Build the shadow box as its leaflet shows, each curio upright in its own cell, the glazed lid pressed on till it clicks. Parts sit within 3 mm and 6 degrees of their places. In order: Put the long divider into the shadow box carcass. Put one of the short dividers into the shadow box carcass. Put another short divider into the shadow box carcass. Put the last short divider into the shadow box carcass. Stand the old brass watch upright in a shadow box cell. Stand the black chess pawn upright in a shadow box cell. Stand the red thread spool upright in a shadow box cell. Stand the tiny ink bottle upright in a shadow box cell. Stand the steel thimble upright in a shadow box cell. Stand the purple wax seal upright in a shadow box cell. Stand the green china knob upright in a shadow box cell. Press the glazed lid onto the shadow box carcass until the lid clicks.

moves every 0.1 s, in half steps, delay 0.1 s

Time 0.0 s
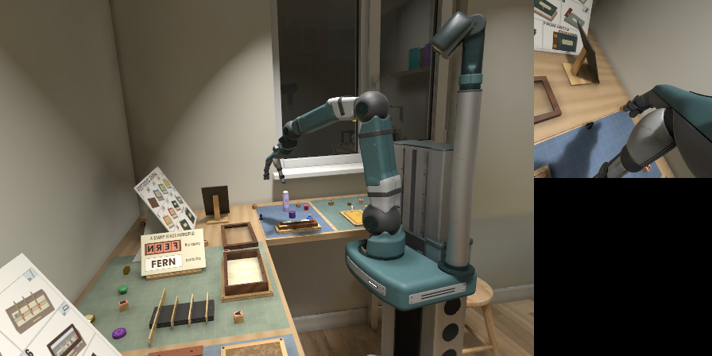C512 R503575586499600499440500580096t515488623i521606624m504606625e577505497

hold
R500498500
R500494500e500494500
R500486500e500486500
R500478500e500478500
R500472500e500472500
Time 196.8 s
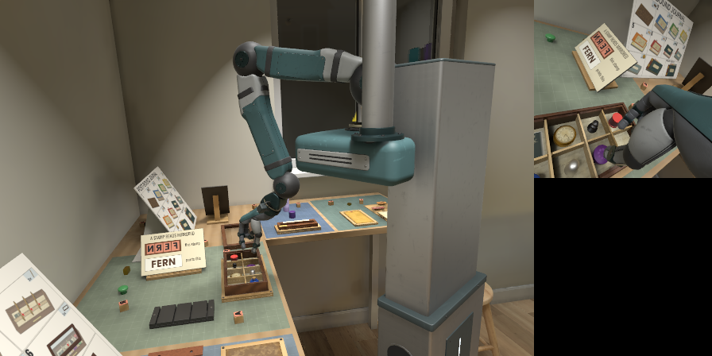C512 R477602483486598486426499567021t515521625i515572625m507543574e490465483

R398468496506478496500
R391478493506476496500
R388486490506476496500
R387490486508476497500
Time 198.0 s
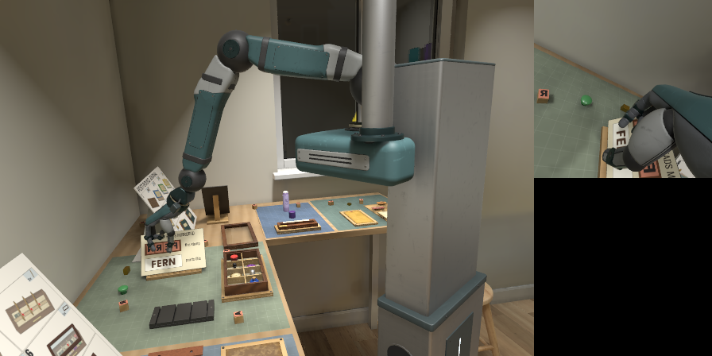C512 R410598471499600496403500524023t515520625i515573625m507543574e481469461

R405520456506482500500
R419526459504484500500
R443530471504490501500
R468528483502494501500
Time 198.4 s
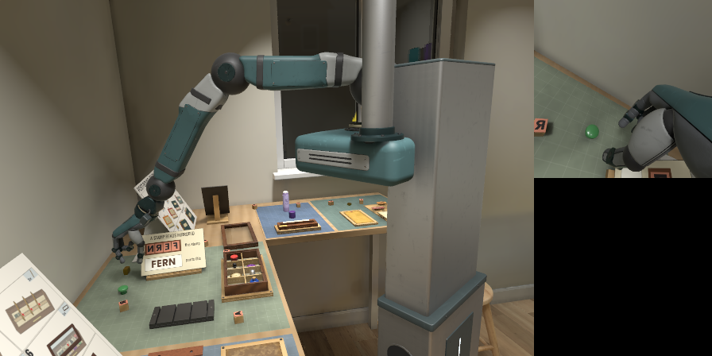C512 R393603463500600500401500513023t515520625i515573625m507543574e478483456

R488518493
hold
hold
hold
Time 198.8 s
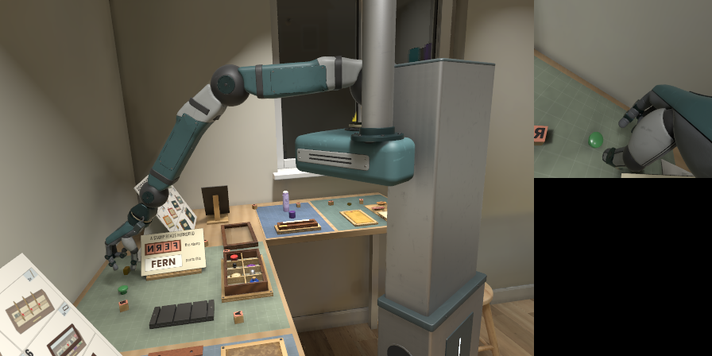C512 R391605463500600500401500512023t515520625i515573625m507543574e478486456

R493522497
R488542493499498502500
R488556491
R490552494
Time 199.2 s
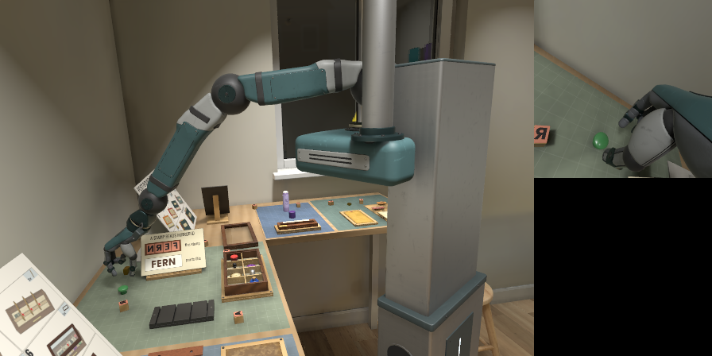C512 R389612461500600500401500512023t515520625i515573625m507543574e478495455

R494546498
R498538499
R500522500
hold
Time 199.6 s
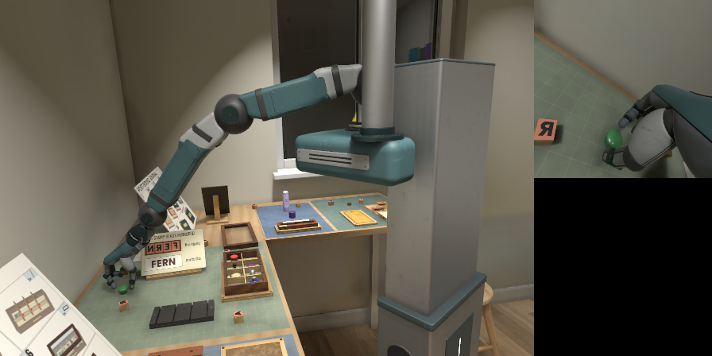C512 R389620461500600500401500512023t515520625i515573625m507543574e479505455

hold
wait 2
Rt500507500i500495500
hold
Ri500495500
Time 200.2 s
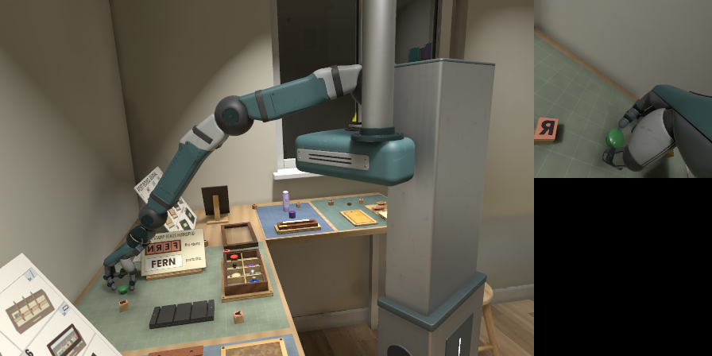C512 R389620461499600500401499512019t515523625i515571625m507543574e479504455

Rt500505500i500495500
Rt500505500i500495500
Rt500505500i500495500
Rt500502499i500497499
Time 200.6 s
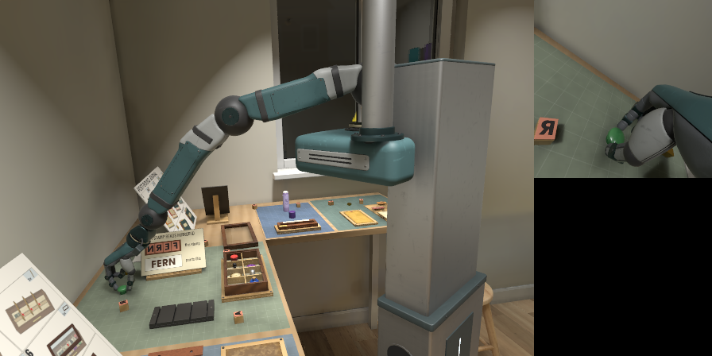C512 R389620461499600500401499512011t515528625i515566626m507543574e479504455

Rt501505498i501494498m500500498
Rm500500497
Rt501507499i501494499
Rt500507499m500500497
hold
Rm500500497
R500498500
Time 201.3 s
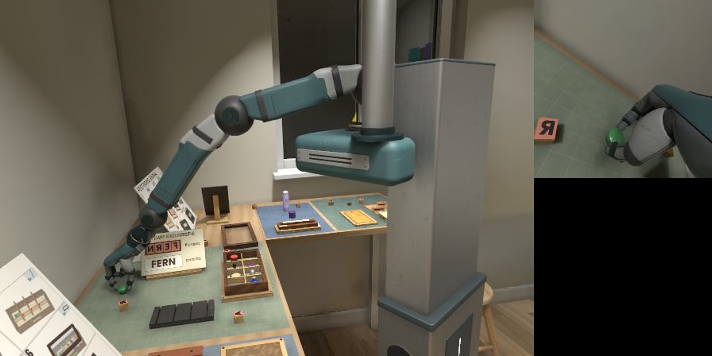C512 R389620461499600500401499512011t515529625i515566626m507544569e479504455

R500484500m500500497
R502464501
R509448506
R522440511500502500500
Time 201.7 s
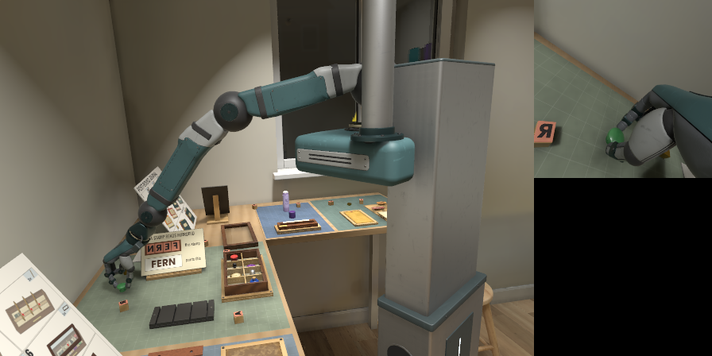C512 R389615461499600500401499512011t515529625i515566626m507544566e478497455

R545440522500504500500
R567442533500506500500
R584454538501508498500
R592466539501508498500
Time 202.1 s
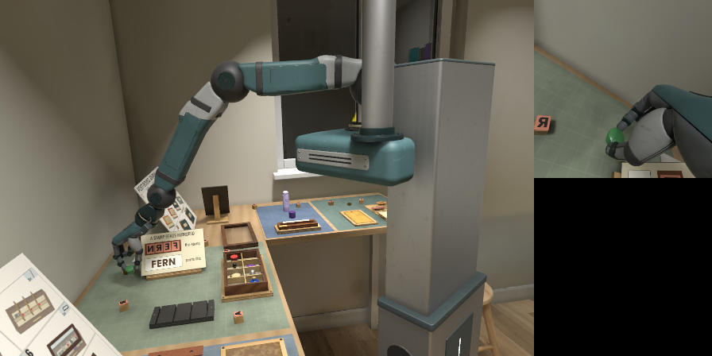C512 R399603466498600500401498515011t515529625i515566626m507544566e479477458

R597476538501510498500
R599482537501510498500
R603486534501510498500
R602490532501510498500
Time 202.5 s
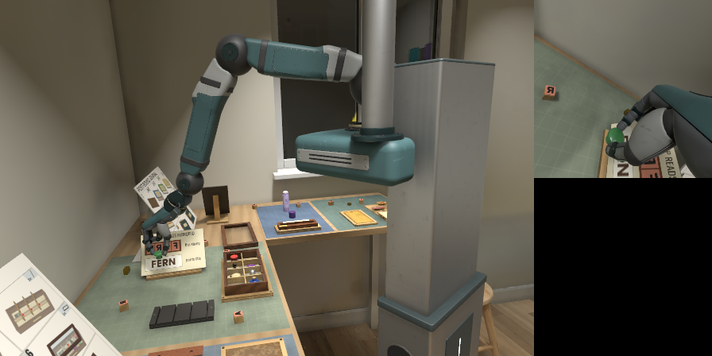C512 R419598473499600501402499521011t515529625i515566626m507544566e483464463

R595488527501510498500
R584488520501508498500
R567488516501506498500
R545490511501504498500
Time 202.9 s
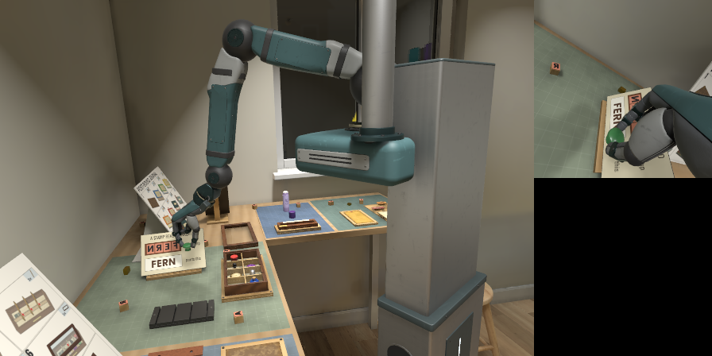C512 R438596478499600501404499527011t515529625i515566626m507544566e487457468

R521494506
R507498503
hold
hold
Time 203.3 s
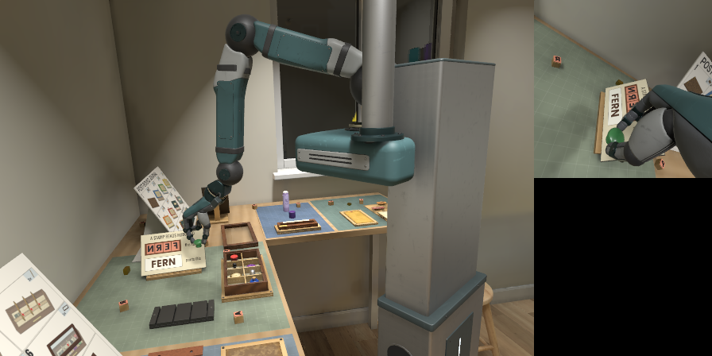C512 R442595479500600501404499528011t515529625i515566626m507544566e488456468

B499500499
B495500491
B486500475
R502500501500502500500 B475501457
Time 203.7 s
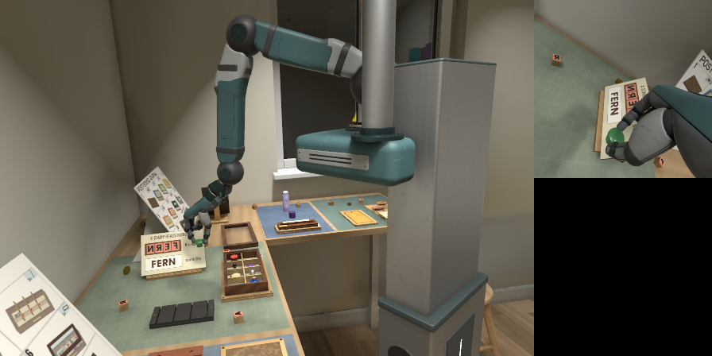C512 R445595481500600501405500531011t515529625i515566626m507544566e490456469

B466502442
B461502434
R500498500 B460502432
B461502434
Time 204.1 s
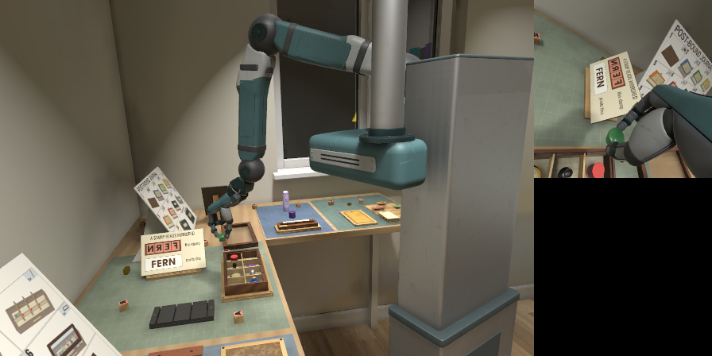C512 R464595490500600501412499548011t515529625i515566626m507544566e506456470

B466502440
B474501454
R500500500500500500500t502506498 B484501472
R497502501
